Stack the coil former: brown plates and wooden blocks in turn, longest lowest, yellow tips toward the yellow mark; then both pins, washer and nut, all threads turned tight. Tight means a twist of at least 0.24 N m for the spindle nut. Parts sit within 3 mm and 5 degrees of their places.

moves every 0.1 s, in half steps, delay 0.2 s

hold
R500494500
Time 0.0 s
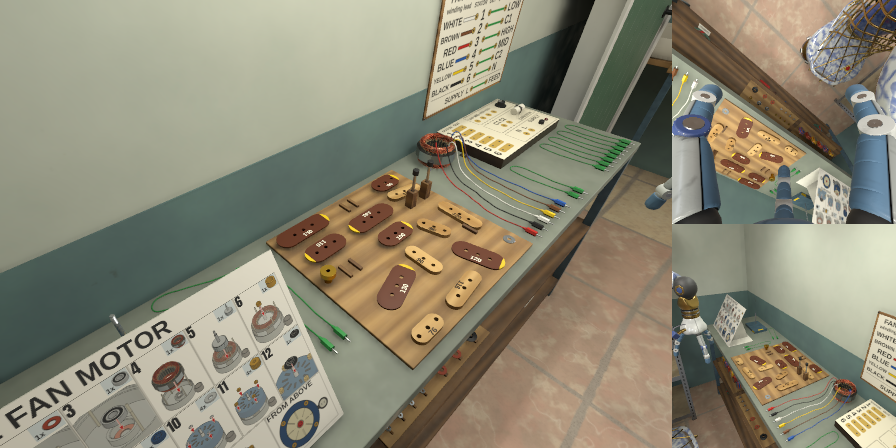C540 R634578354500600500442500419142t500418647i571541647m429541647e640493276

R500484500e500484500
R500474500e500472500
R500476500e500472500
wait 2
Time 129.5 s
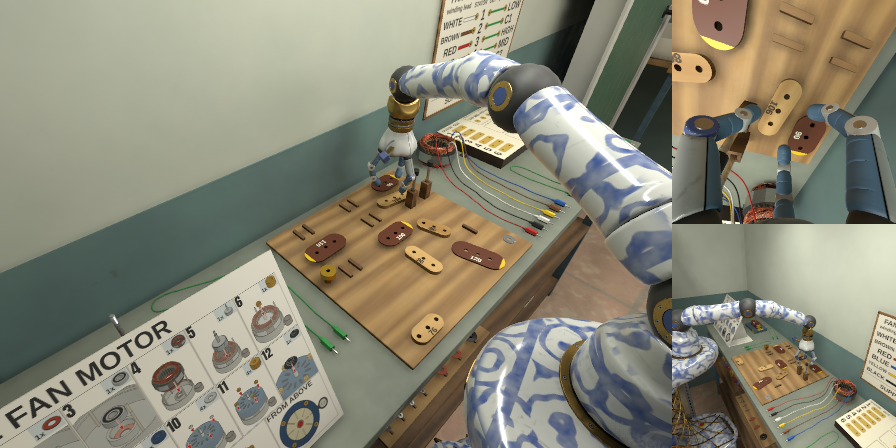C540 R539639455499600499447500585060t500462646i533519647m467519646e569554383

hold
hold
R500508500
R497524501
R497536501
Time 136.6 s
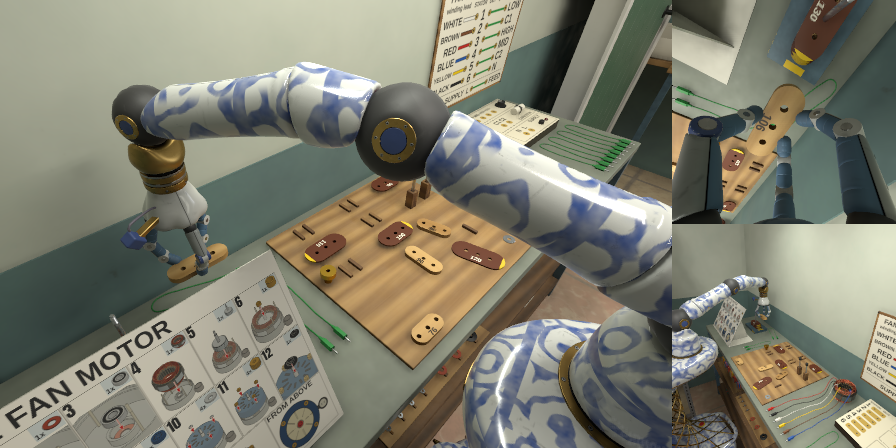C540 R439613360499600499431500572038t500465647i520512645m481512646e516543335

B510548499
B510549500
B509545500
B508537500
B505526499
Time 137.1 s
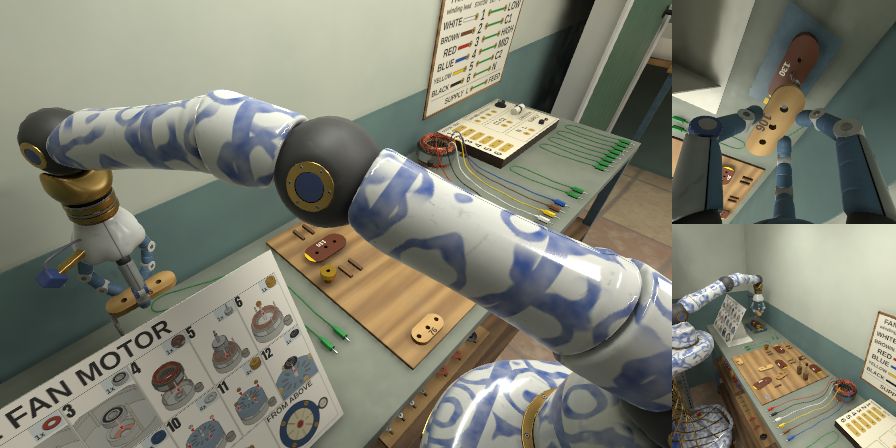C540 R418614341500600500431500572038t500465647i520512645m481512646e497544318

B503513500
hold
hold
hold
hold
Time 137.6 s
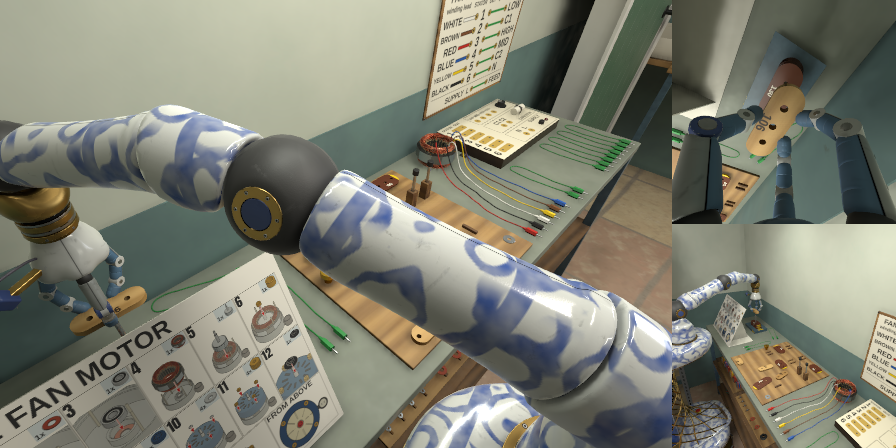C540 R414614338500600500431500572038t500465647i520512645m481512646e492544313

hold
hold
R500500500
R496504500
R494508499500498500500
R496510500
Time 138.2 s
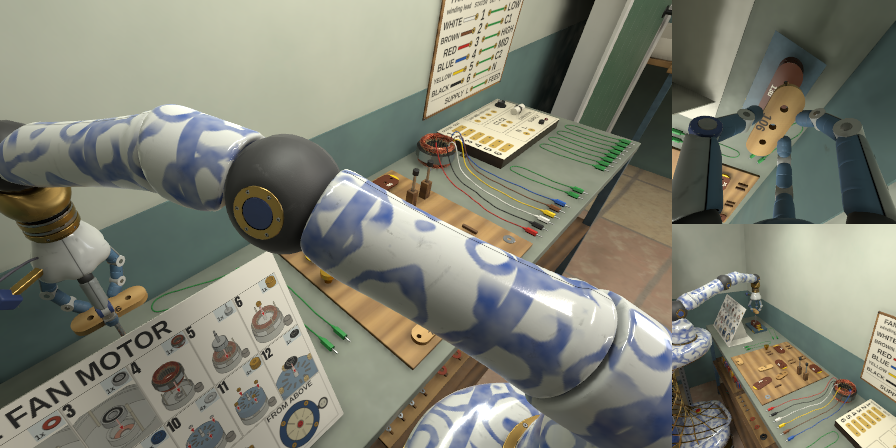C540 R414614338500600500431500572038t500465647i520512645m481512646e491545313

R497510501500498500500
R499510502
R500510500
R500510500
R500510500
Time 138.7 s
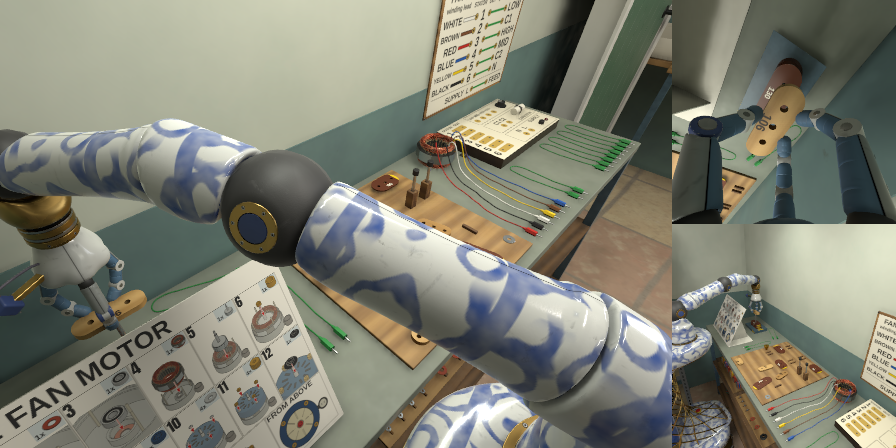C540 R413617338500600500430500571038t500465647i520512645m481512646e490547313

R500512500
R500512500
R500510500
R500510500
R502510501
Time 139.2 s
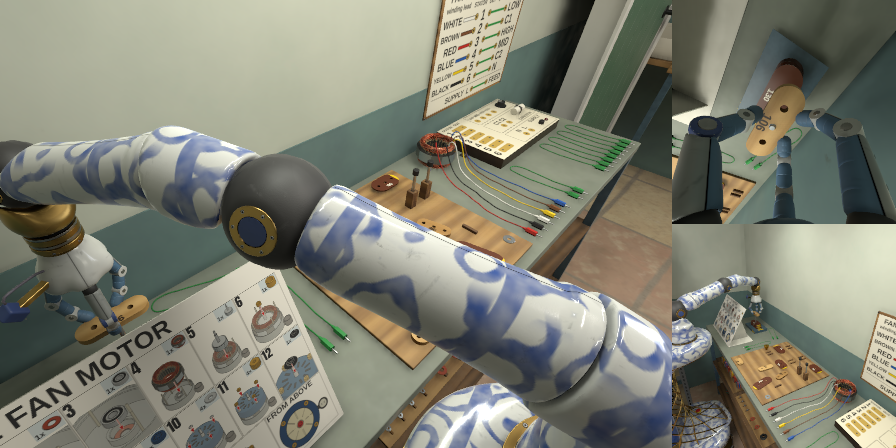C540 R413620338500600500430500571038t500465647i520512645m481512646e490548313

R500500500
R500498500
hold
hold
hold
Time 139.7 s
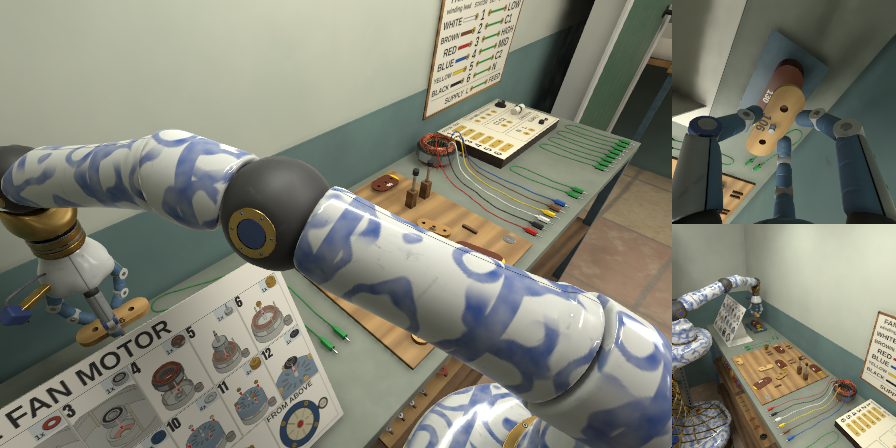C540 R413621338500600500430500571038t500465646i520512645m481511646e490548313

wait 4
R503500499
R503504499
R500506500
R500508500
hold
R500500500
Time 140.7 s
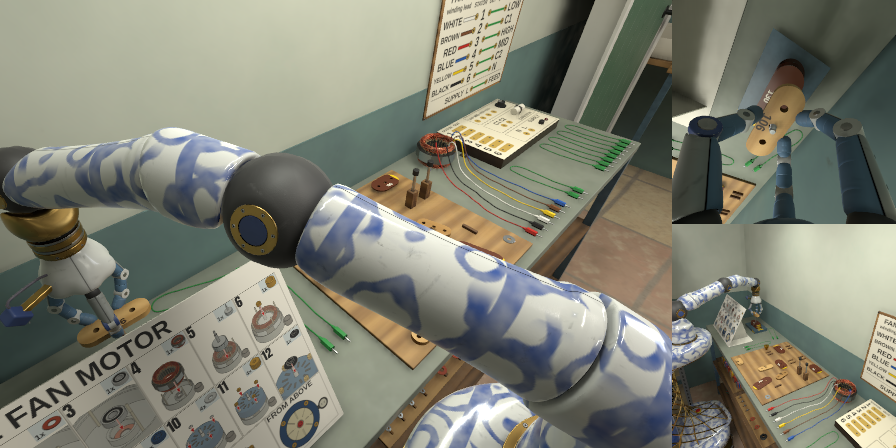C540 R413622338500600500430500571038t500465646i520512645m481511646e490548313

hold
hold
R500502500
R500522500
R500542500
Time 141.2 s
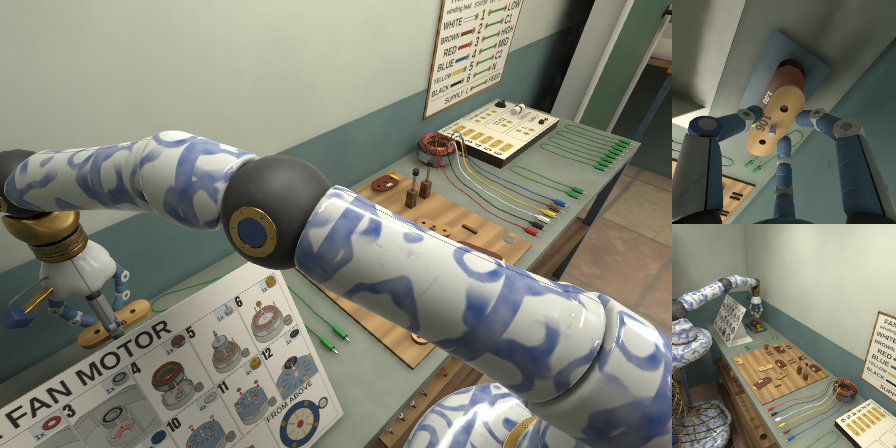C540 R413622338500600500430500571038t500465646i520512645m481511646e490549313

R500558500
R500564500
R500552500
R500534500
R500516500
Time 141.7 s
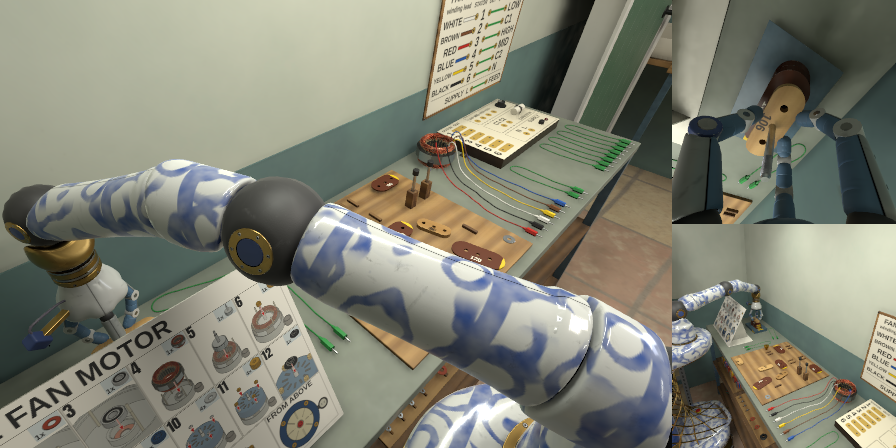C540 R413636338500600499430500571038t500465646i520512645m481511646e489555314

hold
hold
Rt500511497i499496499m503495498
Rt500504499i500498499m501498499
Rt500499500i501500500m499500500
Rt500498500i501500500m498500500
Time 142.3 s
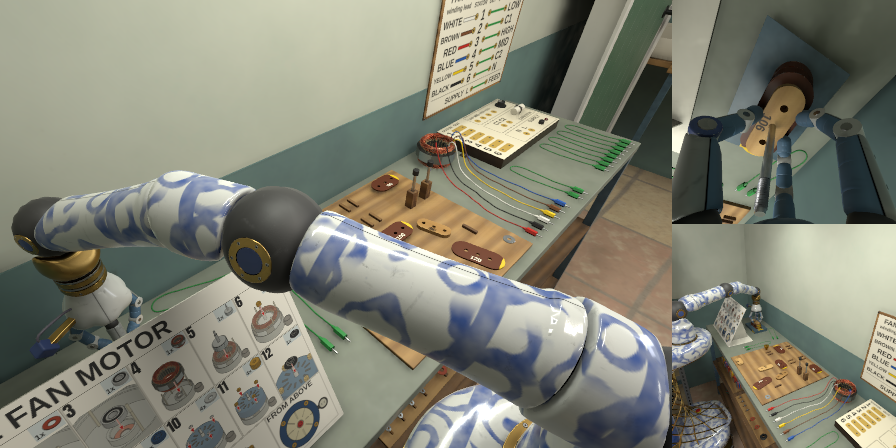C540 R413639338500600500430500571038t500465646i520512645m481512646e489557314

Rt500498500i502501500m497500500
Rt500498500i503501500m497501500
Rt500497500i504502500m496501500
Ri503501500
Rt500499500i506503501m494503501
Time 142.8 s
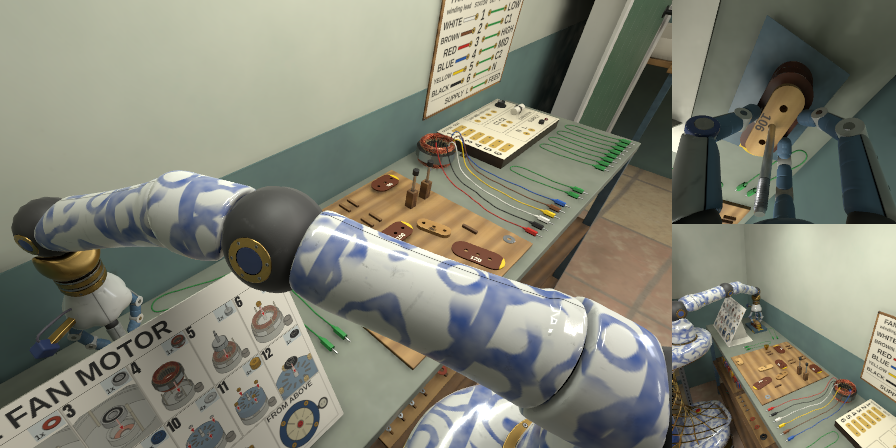C540 R413639338500600500430500571045t500461647i523514645m478513646e489557314

Rt500502500i506503501m493504501
Rt500504500
Rt500504500m495503500
Rt500503500m496502500
hold
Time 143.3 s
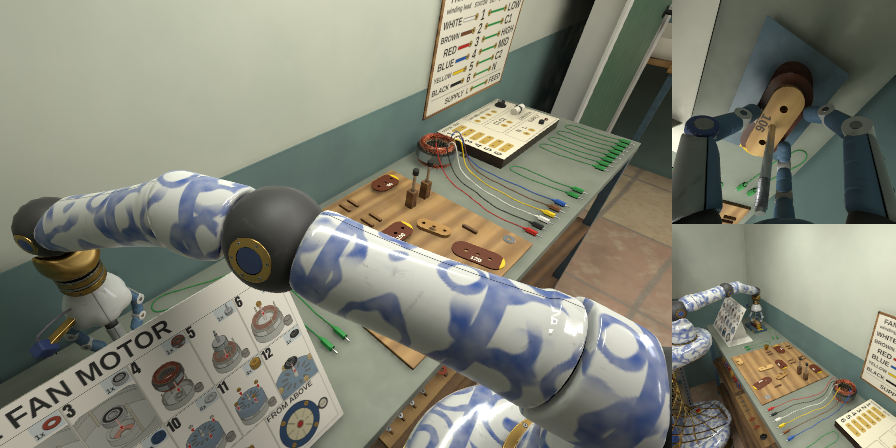C540 R413638338500600500430500571054t500463647i530517646m471517646e489557314

Rm497501500
Rt500501500
R502494501t500496500i504503500m494503501
R502476501t500495500i505503500m494504501
R500450500m497502500
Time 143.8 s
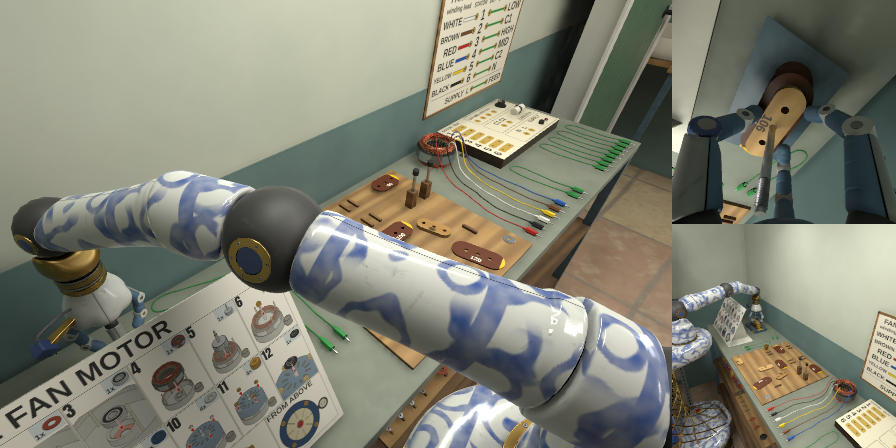C540 R413637338500600500430500571060t500462647i532518646m466519647e489556314

R500424500
R510412507m501499500
R538424526
R566446547
R584472561m501500500
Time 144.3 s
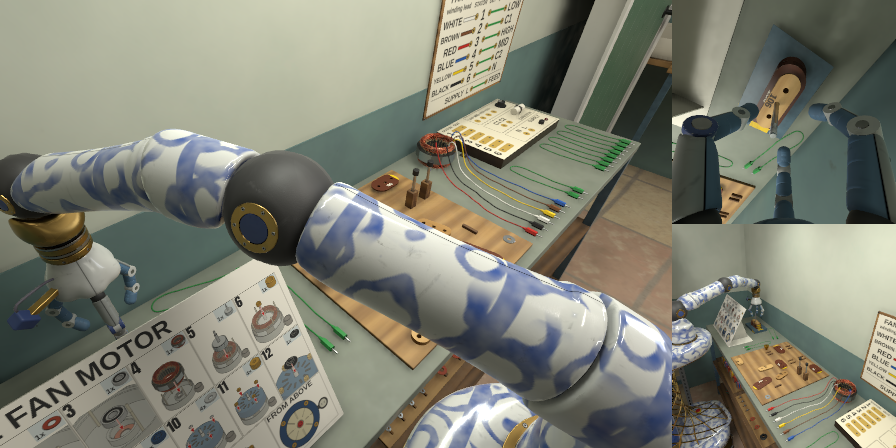C540 R417620340500600500430500571065t500459647i535520646m464520647e493543315

R592492567498498499500t500501500
R594500570498496499500
R596500571500496500500
R599498566501496498500e563462534
R599498562501496498500e564466533
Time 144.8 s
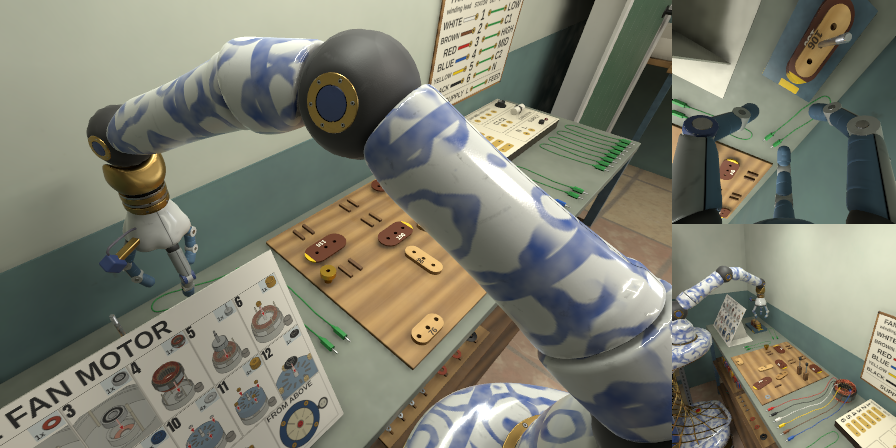C540 R441617359499600499428500570065t500460647i535520646m465520647e510525325

R601500558501496498500
R605500554500494500500
R608500548500494500500
R610500545499496497500
R611500538499496497500
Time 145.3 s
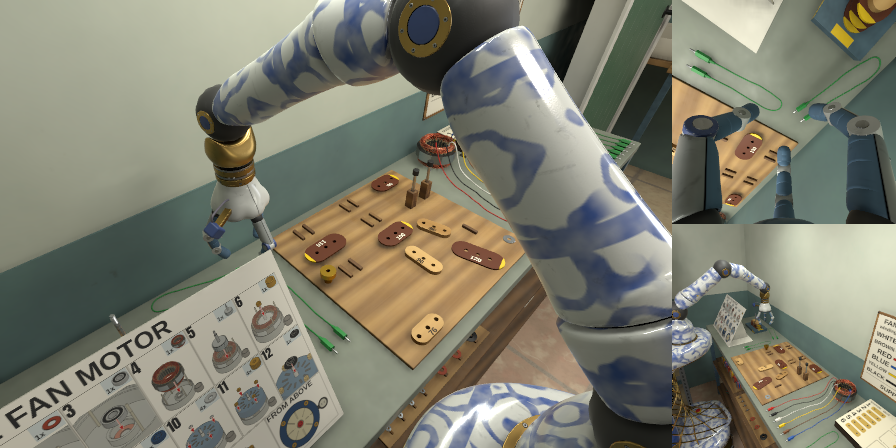C540 R469617374499600500425499566065t500460647i535520646m465520647e528515332

R611500534500494500500
R615498529
R615498525501496498500
R615500521501494498500
R616500519499494497500
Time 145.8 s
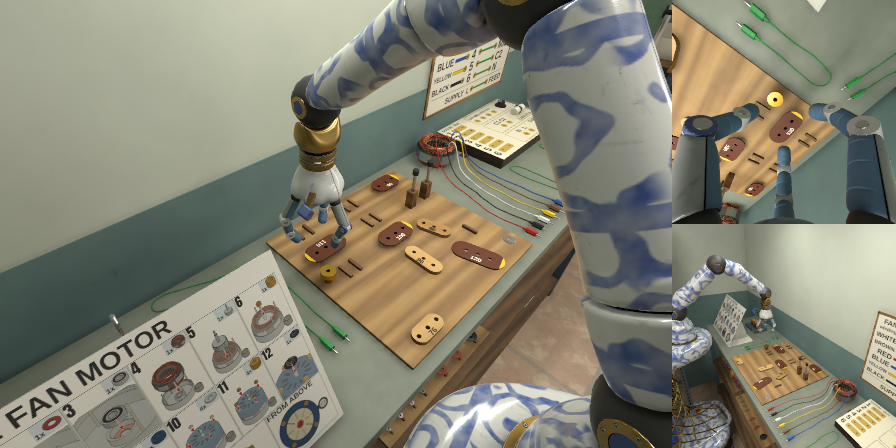C540 R503617384499600500422499562065t500460647i535520646m465520647e545508333

R617500517499496497500
R616500519500496500500
R616500519500496500500
R617500517501496498500
R617500517499494497500
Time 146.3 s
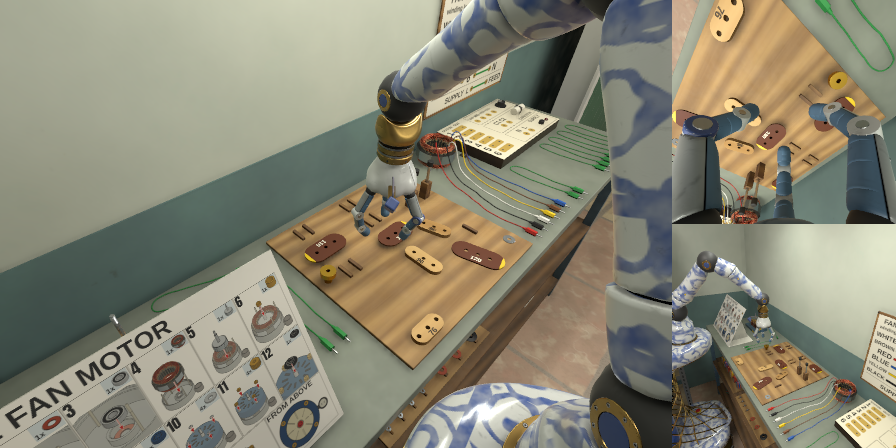C540 R532617389499600500419499559065t500460647i535520646m465520647e561504331

R617500517e559502499
R617500517500496500500
R616502519500496500500
R614506518501496498500
R611518516
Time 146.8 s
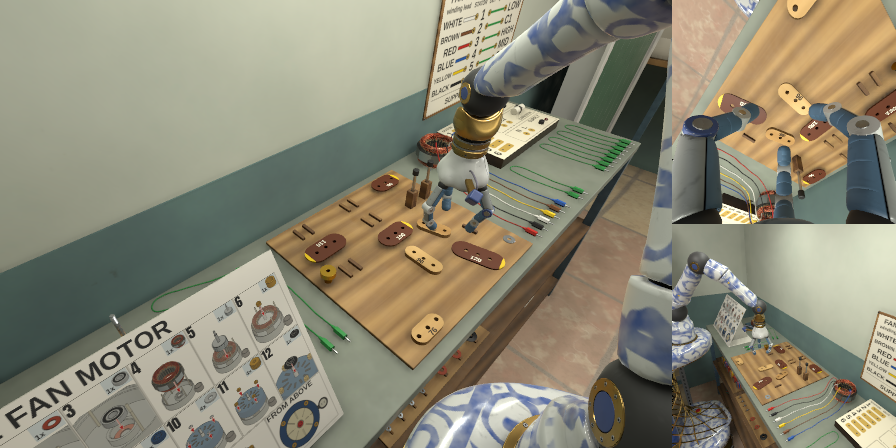C540 R564617394499600499417500556065t500460647i535520646m465520647e576505331

R601544513
R584566511
R554580509
R527578505
R509562500
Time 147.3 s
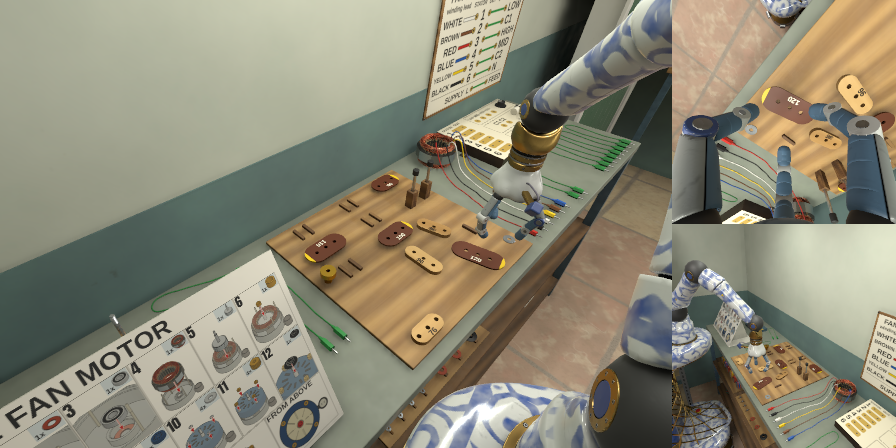C540 R589633397499600499416500555065t500460647i535520646m465520647e588514337

R500540500
R498518499
R500504500
R500500500
hold
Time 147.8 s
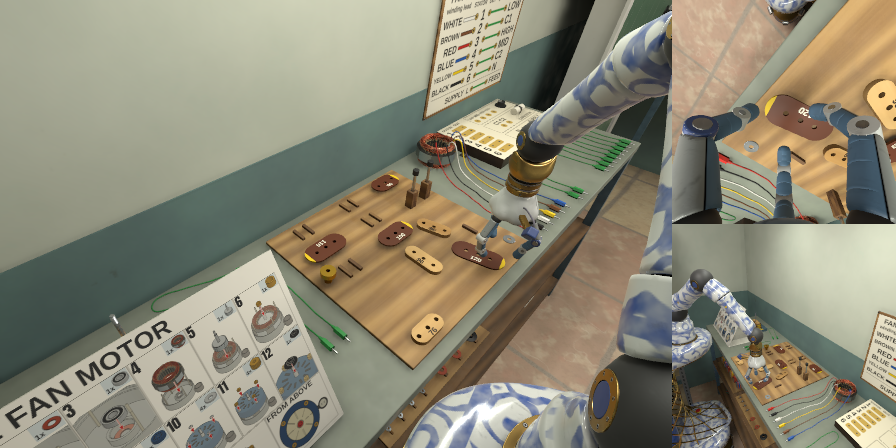C540 R590640397500600500416500555065t500460647i535520646m465520647e589519341

Rt500505501i501500500m499500500
Rt500504501
Rt500505501
Rt500505501
Rt500505501
Rt500505501
Rt500506500
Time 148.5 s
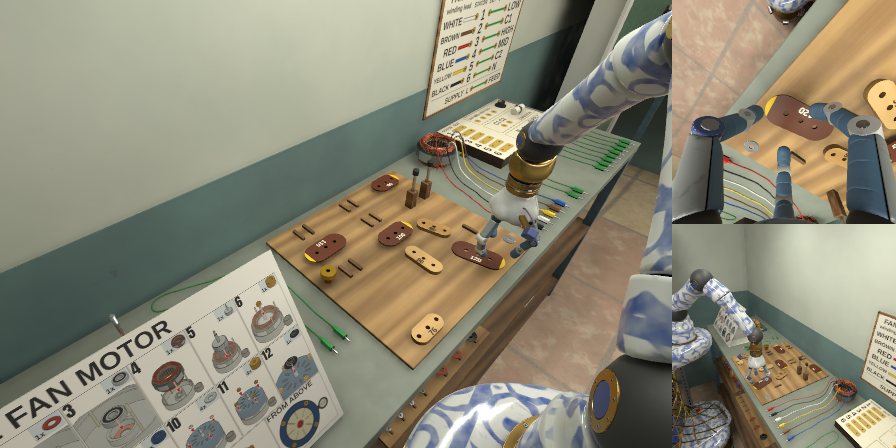C540 R590640397500600500416500555061t500467648i535520646m464520647e589519341

Rt500506500
Rt500507499
Rt500507499
Rt500507499
Rt500507499
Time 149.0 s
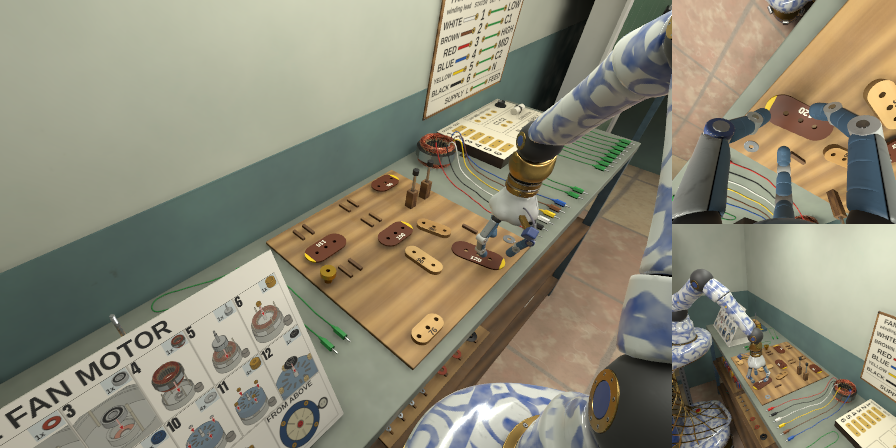C540 R590640397500600500416500555054t500477648i535520646m464520647e589519341

Rt500507498
R500504500500498500500t500518494
R500518504t500517494
R499528506500498500500t500514495
R500530504
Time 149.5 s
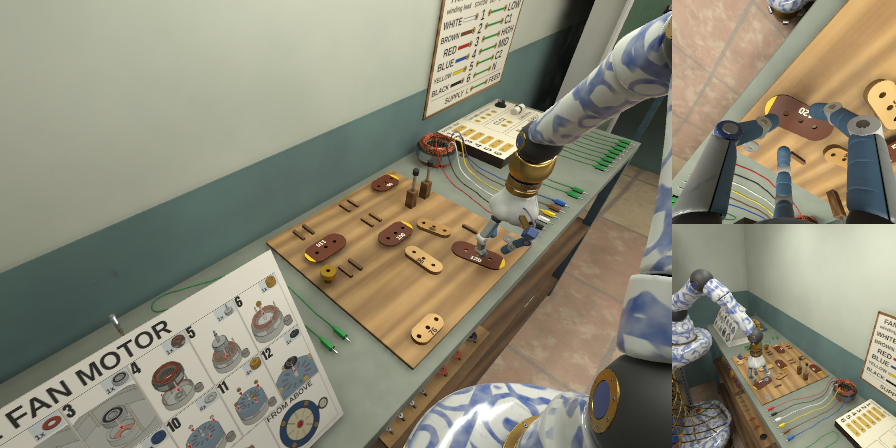C540 R590642398500600500416500554041t500496643i535520646m464520647e589520342

R499528502500498500500
R499520502
R500514500
hold
R500502500t500502497
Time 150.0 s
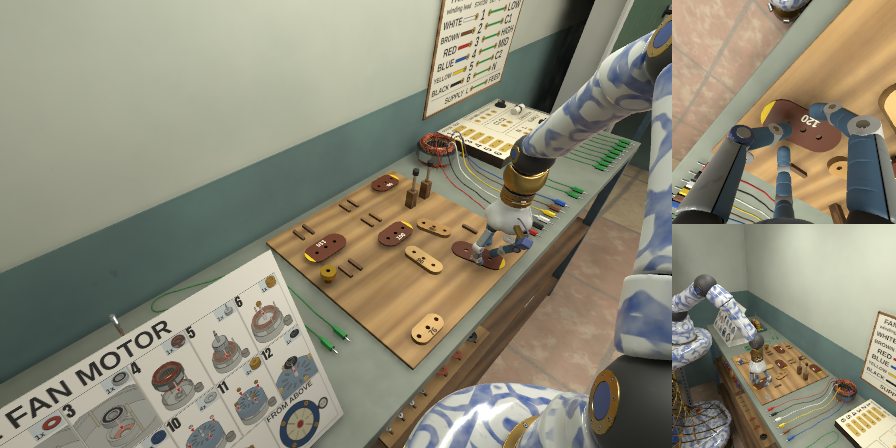C540 R589648398500600499415500553040t500502641i535520646m464520647e590525345

Rt500501498
Rt500501498
Rt500501498
R500502500t500502497
R500504500t500502497
R500506500t500502497
R500506500
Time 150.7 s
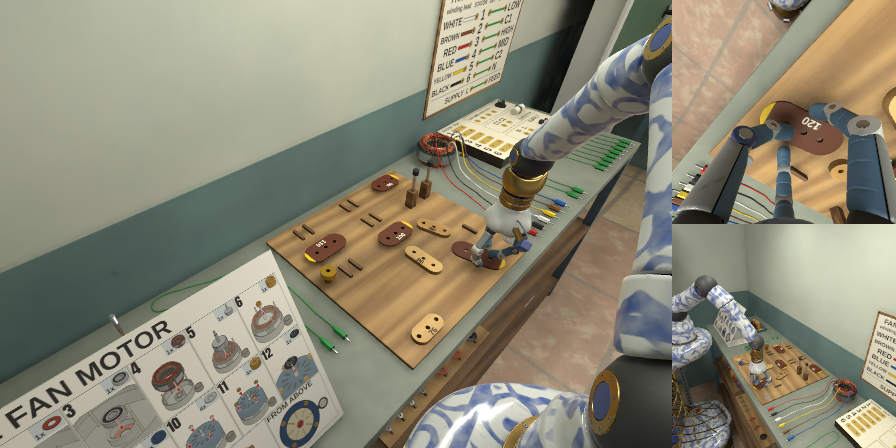C540 R589649398500600499415500553042t500505636i535520646m464520647e590525345

R500506500
R500500500m500501500
Ri500501500
hold
hold
Rt500501498m499501501
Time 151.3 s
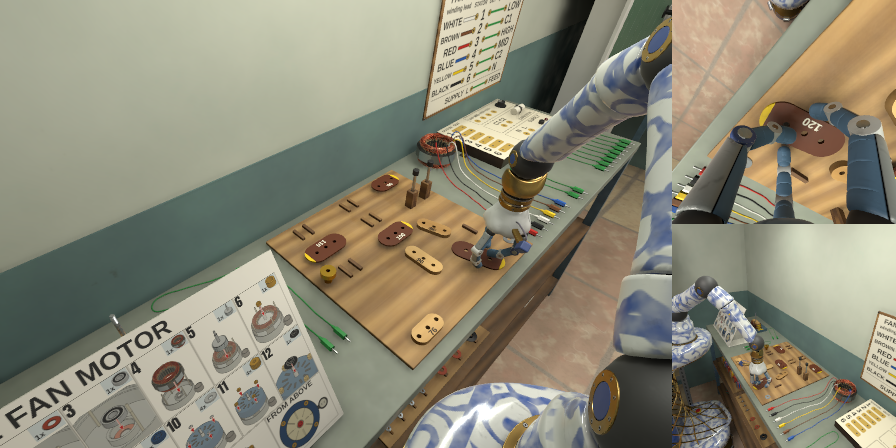C540 R590650399500600500415500553043t500507633i535521646m464521646e590526345

hold
R501498498t500501497
R501496498
Rm499500500
Rm500499499
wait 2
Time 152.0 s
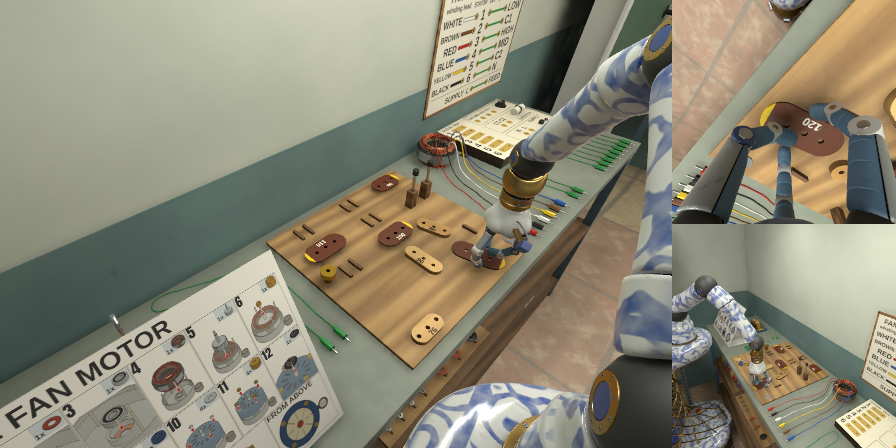C540 R590649398500600499415500553044t500508630i535521646m464520646e590525345

Rt500487507i492495501m509495501
hold
Ri491495501m509495501
Rt500496502i490494500m510494499
R500500500i490494500m511494499
Rt500498502i488494498m512495498
Rt500494507i488496498m512498498
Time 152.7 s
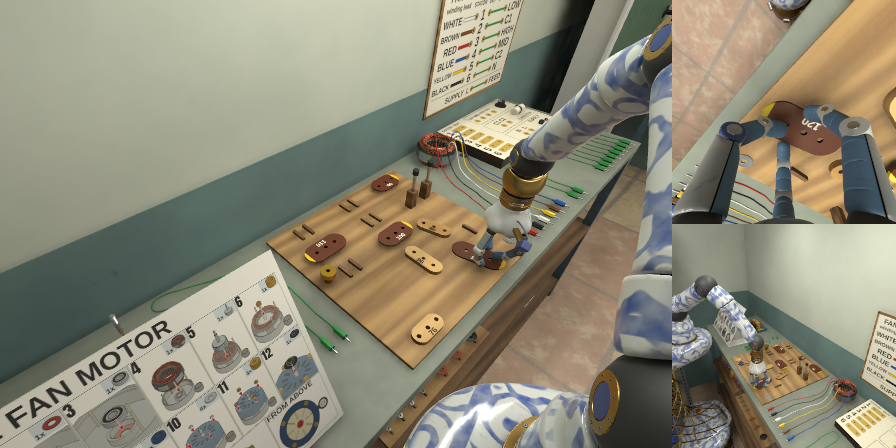C540 R590649398500600500415500553031t500495638i529515648m470515648e590525345

Rt500492509i488498498
hold
hold
hold
hold
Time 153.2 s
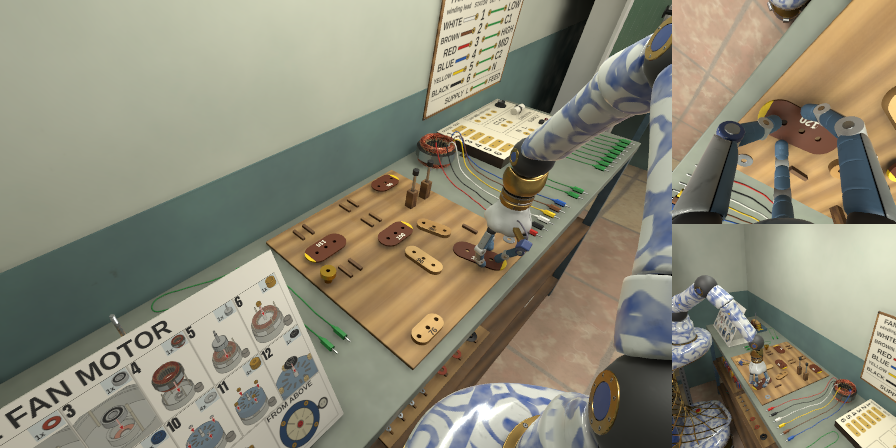C540 R590649398500600499415500553037t500485647i529514649m471513649e590525345

Rt500498500
R500502500
Rt500497500
R500500500t500499500
R500498500t500501500
R500496500
R500486500
R500470500
R496446498
R492424498
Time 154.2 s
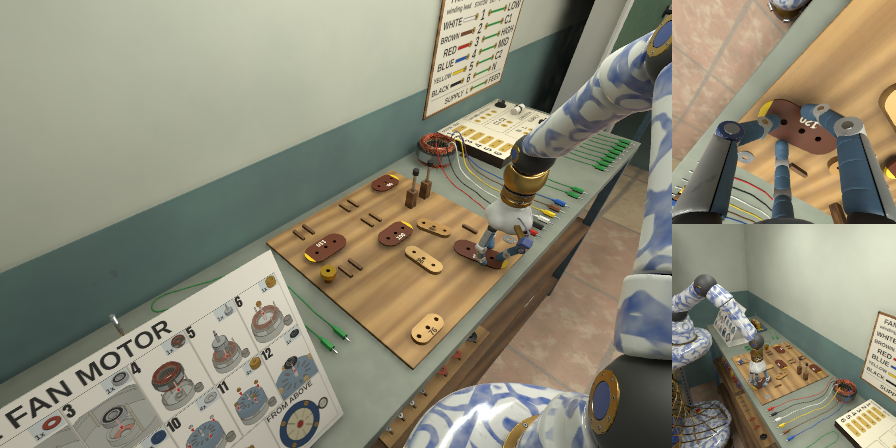C540 R590644398500600499415500553036t500486646i529514650m471513649e590523344

R482404495498498499500
R471394494498496499500
R451396491500492500500
R431406485499486502500
R412424482499480502500
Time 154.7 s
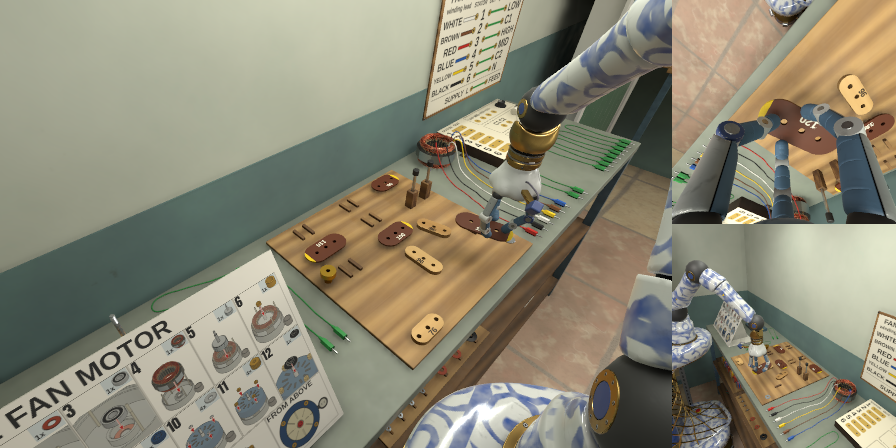C540 R583620397500600500414500550036t500486647i529514650m471513649e584508332

R401442479499478502500
R390462478497474501500
R387478476497470501500
R384490477499470502500
R383496474499470502500
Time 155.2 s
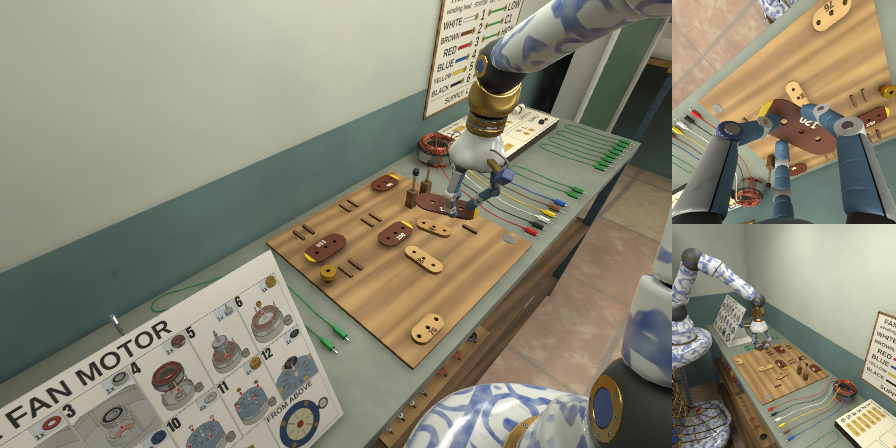C540 R556606391500600499404500529036t500486647i529514650m471513649e573500325

R385498475500472500500
R385498475502472501500e469506509
R383500474501470503500e469508513
R385500475499470502500
R383500474499470502500
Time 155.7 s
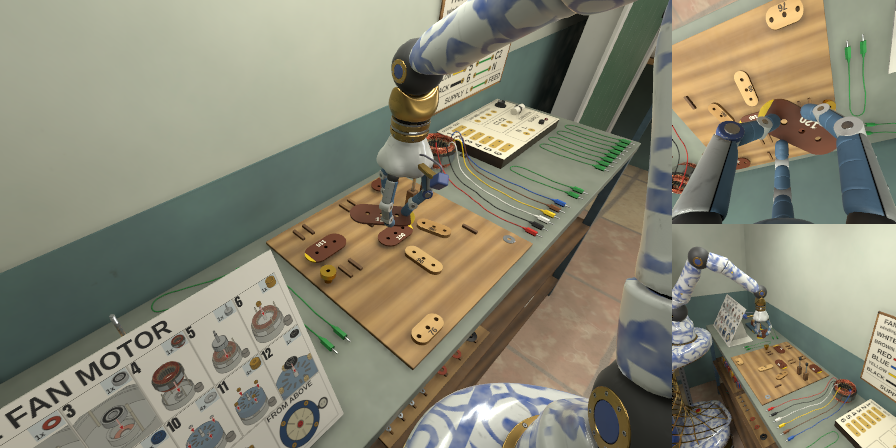C540 R521605383500600500400500499036t500486647i529514650m471513649e563500326

R384500472501470503500
R387500467499472502500
R388498465499472502500
R388498465501470503500
R389500462501470503500
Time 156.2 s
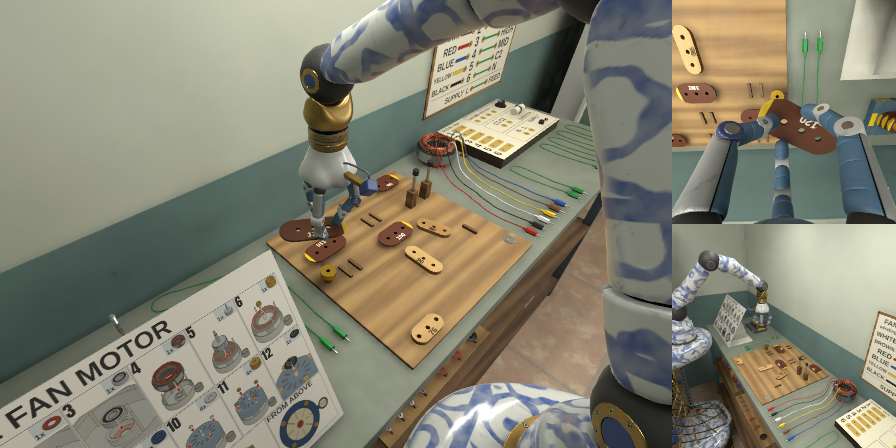C540 R493605376500600499403500474036t500486647i529514650m471513649e549505331

R389500457499470502500
R390500455499472502500
R392500452501472503500
R393498450501470503500
R394498448501472503500
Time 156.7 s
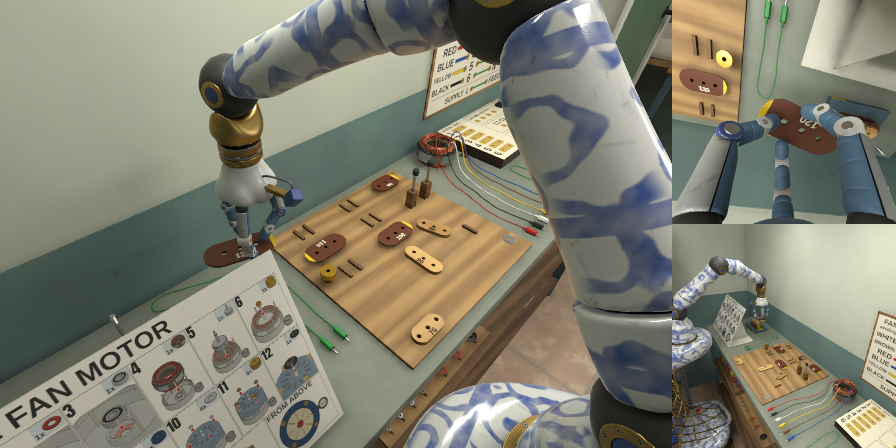C540 R462606364499600498414499449036t500486647i529514650m471513649e532513332

R396502445499478502500
R397504443500482500500e427554485
R399508446502486501500
R408514451501492503500
R422520458501496503500
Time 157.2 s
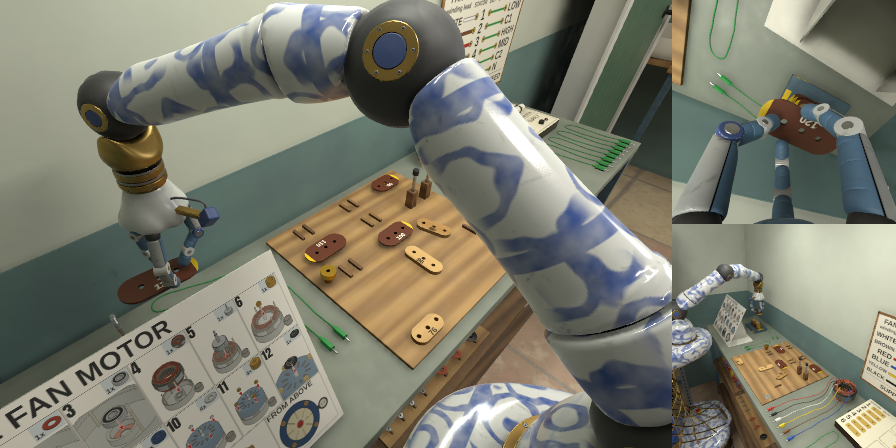C540 R434606348500600498427499432036t500486647i529514650m471513649e511527328

R449526472
R473528486
R491516495
R498506499
hold
